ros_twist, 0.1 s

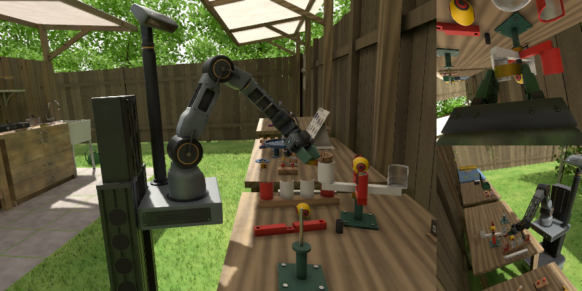R 526 -8 197, 37 -64 -68, 87 50 1, 43. Base. Camera 124 -1038 468, 6 98 -19, 100 -7 -5

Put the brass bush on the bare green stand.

twist: {linear: {x: -0.189, y: -0.142, z: 0.025}, angular: {x: 0.08, y: 0.02, z: -0.59}}
gripper: {position: 0.033}
cmd_vel: {linear: {x: 0.000, y: 0.000}, angular: {z: 0.00}}
